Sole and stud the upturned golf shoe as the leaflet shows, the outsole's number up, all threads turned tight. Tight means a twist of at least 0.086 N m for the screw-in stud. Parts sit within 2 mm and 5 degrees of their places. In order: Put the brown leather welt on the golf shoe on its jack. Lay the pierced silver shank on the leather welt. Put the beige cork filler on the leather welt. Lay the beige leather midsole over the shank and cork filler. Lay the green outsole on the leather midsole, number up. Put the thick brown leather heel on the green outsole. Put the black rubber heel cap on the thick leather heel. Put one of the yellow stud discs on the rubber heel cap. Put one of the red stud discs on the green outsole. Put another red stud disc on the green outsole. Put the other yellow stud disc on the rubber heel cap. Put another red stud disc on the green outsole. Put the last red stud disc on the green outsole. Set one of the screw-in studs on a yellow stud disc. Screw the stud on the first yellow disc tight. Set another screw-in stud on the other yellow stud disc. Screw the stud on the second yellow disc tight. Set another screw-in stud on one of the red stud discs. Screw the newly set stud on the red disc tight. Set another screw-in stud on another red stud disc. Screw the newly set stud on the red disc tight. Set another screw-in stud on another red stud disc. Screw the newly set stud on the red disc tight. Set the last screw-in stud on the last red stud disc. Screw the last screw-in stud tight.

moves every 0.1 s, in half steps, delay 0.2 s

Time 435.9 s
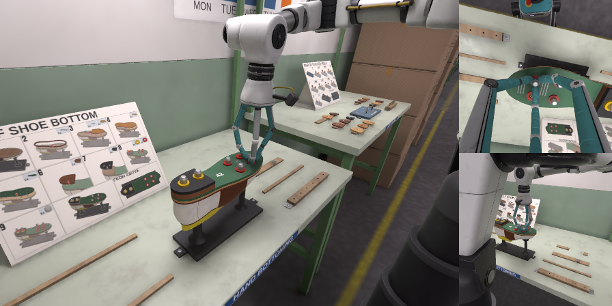C527 R520577390499600500412500452013t500487700i512507700m489506701e573486458

hold
Rm510494496
R501498496500504500500i489493496
R501496496500540500500m511494496
R501498496500584500500
R501498496500620500500t500509497i489492495
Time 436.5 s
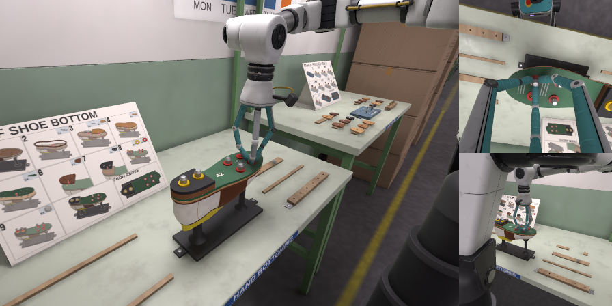C527 R520577390499600500410500457011t500488699i511506700m490506700e573486458

R501498496500634500500t500510497i488492495e502504501
R501496496500636500500i487491495m513492495
R501496496500638500500t500512496i485491494m514491494
R501498496500638500500
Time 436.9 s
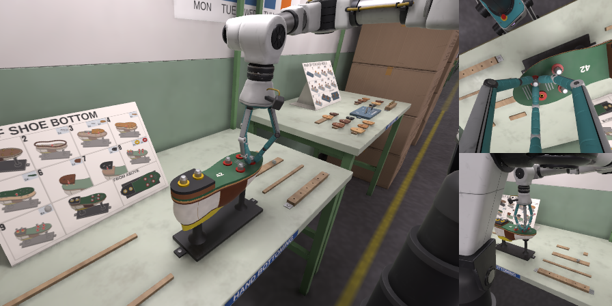C527 R520577390500600500404500528011t500488699i511506700m490506700e573487458

R501498496499638502500
R501496496499638502500
R501496498500638500500e505502504
R499496497500638500500
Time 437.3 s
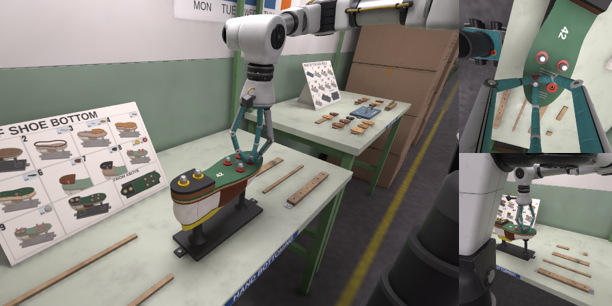C527 R520577390500600500445500584011t500488699i511506700m490506700e574488458

R499496497500638500500
R501496498500638500500
R501496498500638500500
R501498498500638500500
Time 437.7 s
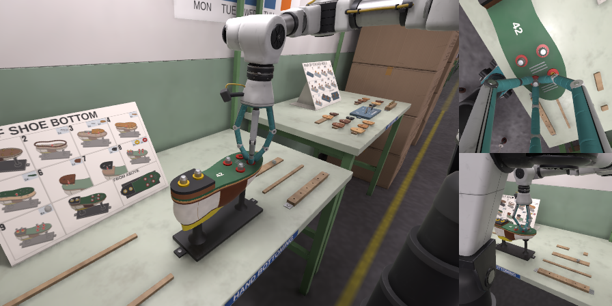C527 R520577390500600500523500597011t500488699i511506700m490506700e574489458

R501498498502638501500
R501496498502638501500e504508501
R501496498502638501500
R501496498500638500500
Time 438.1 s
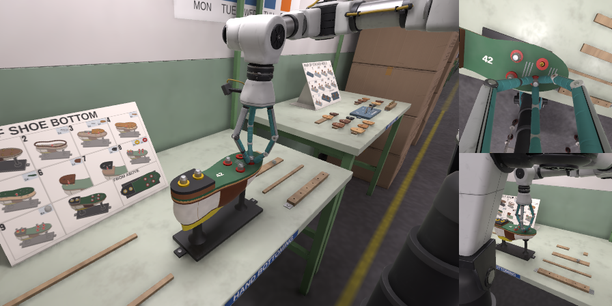C527 R520577390500600500591500541011t500488699i510506700m490506700e574492458

R501496498500638500500t500511496i486490494m515492494
R501496498500638500500e505506504
R501496498500638500500
R501496498500636500500
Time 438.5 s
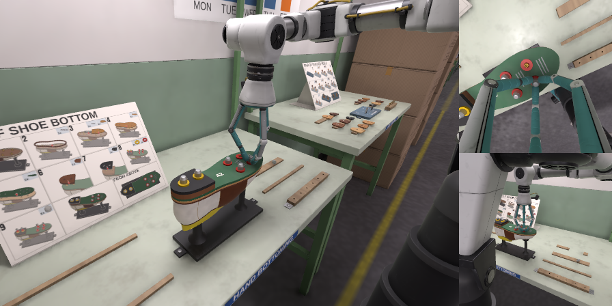C527 R520577390500600500596500471011t500488699i511506700m490506700e575493459

R501496498500636500500
R501496496500638500500
R501496496502638501500
R501496496502638501500e504508501
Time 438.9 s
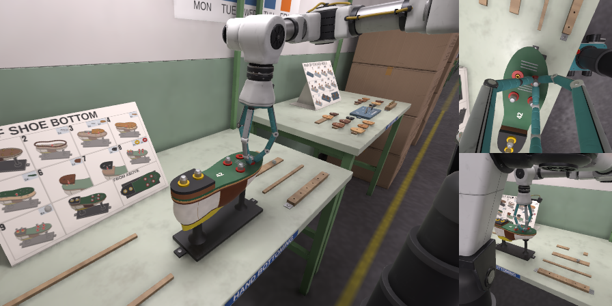C527 R520577390500600500546500411011t500489699i511506700m490506700e575495459

R503496497500632500500t500509497i488492495m512493495
R501496496500598500500t500503499i495497498m504497498
R501496496500554500500t500499500i501500500m499500500
Rt500499500i501501500m499501500
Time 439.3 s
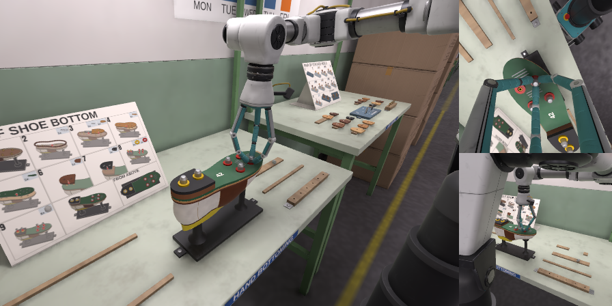C527 R520577390500600500469500405011t500488699i511506700m490506700e575496458

Rt500498500i502501500m499501500
Rt500498500i502501500m498501500
R501498498500500500500t500497500i502502500m498501500
Rt500498500m497501500
R501500498500496500500
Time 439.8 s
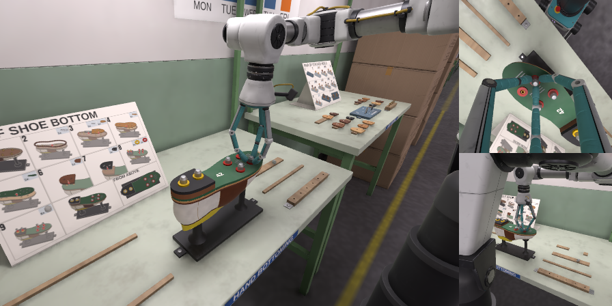C527 R520577390500600500455500411018t500484700i514507700m487508700e575497458

R503498499500460500500
R503498497500416500500
R501498496500380500500
R501498496500366500500e499484502
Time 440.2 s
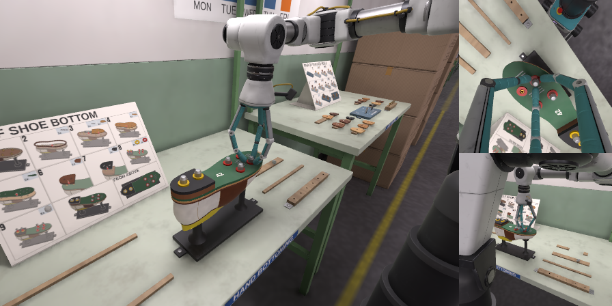C527 R520577390500600500465500406021t500483700i515509700m485509700e576497458

R501498496500364500500
R501498498500362500500
R501498498500362500500
R501498498502362501500
